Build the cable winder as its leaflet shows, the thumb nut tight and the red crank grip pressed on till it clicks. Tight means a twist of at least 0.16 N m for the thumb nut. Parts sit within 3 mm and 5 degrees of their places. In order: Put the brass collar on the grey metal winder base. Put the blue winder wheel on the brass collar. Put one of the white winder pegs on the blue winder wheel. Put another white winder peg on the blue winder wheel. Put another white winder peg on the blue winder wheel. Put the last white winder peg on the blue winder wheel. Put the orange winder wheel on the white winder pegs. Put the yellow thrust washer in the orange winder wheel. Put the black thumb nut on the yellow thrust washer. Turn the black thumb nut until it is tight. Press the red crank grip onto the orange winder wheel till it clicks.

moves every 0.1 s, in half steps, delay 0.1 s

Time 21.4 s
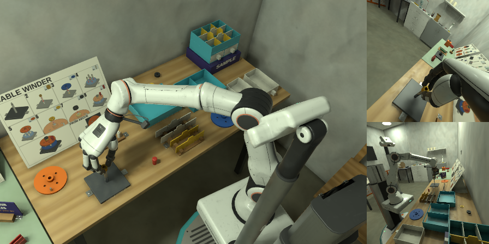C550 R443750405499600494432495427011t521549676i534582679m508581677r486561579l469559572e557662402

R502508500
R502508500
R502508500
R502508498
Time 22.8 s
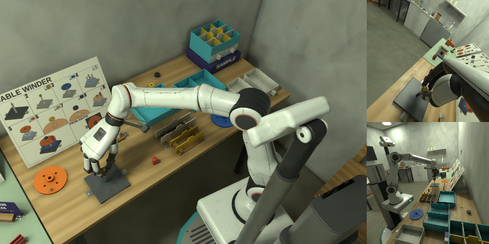C550 R443756405499600494432495427011t521550677i534582679m509581678r486561579l469559572e555663402

R504532499
R504534499
R502534500
R502532500t503520493i497488496m500492496
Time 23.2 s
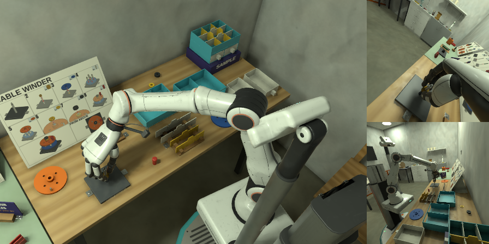C550 R443763405499600494432495427011t520549677i535582679m509581678r486561579l469559572e553664403

R502530498t503518494i497490496m500493496
R502524498
R502518498500500500500m499493497
R502510498
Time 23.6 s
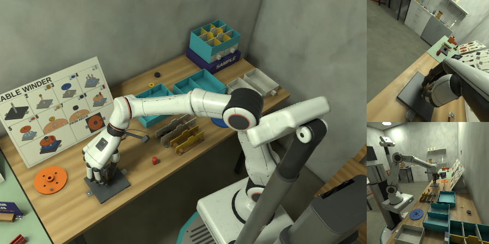C550 R443770405499600494431495427011t520549676i534582678m509582677r486561579l469559572e551665404

R502504500
Rm500493497
hold
R502500498
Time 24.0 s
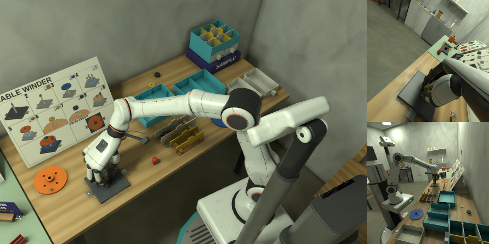C550 R443772405499600494431495427011t520549676i534583679m508582677r486561579l469559572e550665404

hold
hold
Rt501509498i499495499m500496499
Rt500499500i500501500m500501500
